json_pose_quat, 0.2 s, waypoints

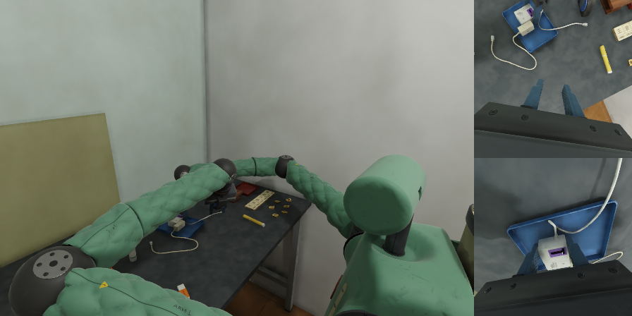R 867 -228 32, -2 25 -97, -100 -4 1, 49. L 608 -146 191, 30 -28 -91, -69 -72 -1, 38. Camera 160 565 689, 43 -84 -33, -89 -46 2
{"right": {"position": [0.867, -0.228, 0.032], "rotation": [0.085, -0.716, 0.687, 0.092], "gripper": 0.049}, "left": {"position": [0.608, -0.146, 0.191], "rotation": [0.075, 0.907, -0.364, 0.196], "gripper": 0.038}}

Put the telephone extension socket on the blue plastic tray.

{"right": {"position": [0.868, -0.225, 0.025], "rotation": [0.086, -0.716, 0.687, 0.092], "gripper": 0.039}, "left": {"position": [0.608, -0.146, 0.190]}}
